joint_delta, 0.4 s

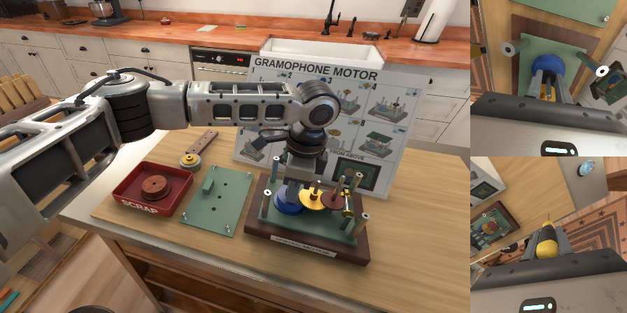R joints 127 65 -99 94 -73 113 -134, 402 -366 327, 2 -1 -100, -25 -97 1, 29. L joints 84 13 -89 84 85 -89 -18, 456 5 89, 0 0 -100, 100 1 0, 25. Torso joints 490. Base. Head 18 41. Camera 120 26 461, 72 24 -66, 31 -95 0

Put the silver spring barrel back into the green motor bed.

R500500500500500500500490 L503501502502502497501517 B500500500
